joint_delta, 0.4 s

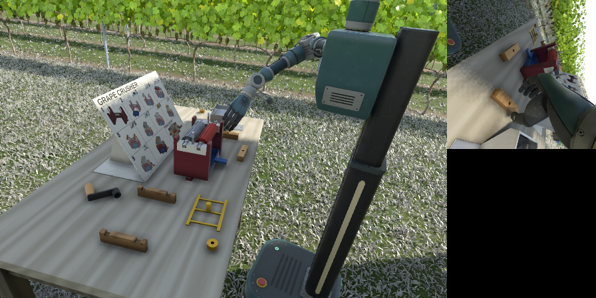R joints 83 60 -116 112 109 -22 -89, 455 -107 844, 44 14 -89, -30 95 0, 49, tips 15 15 124, 21 78 125, 4 78 125, -13 79 121, -27 81 109. Torso joints 715. Base. Camera 4 902 1325, 37 -79 -48, -88 -47 8

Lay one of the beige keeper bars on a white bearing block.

R423474534442534512424495t500503500i500497500m500498500r500498500l500498500 B500500500
